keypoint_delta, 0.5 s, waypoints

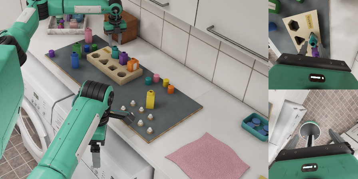R -81 796 697, 0 100 0, -3 0 -100, 110. L -72 969 1586, -1 100 0, 95 1 33, 39. Base. Camera 1101, 2 63 78, 100 -3 0

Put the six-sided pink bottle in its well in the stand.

R500500500499500500499500500 L395477630503500496500501508 B500500500
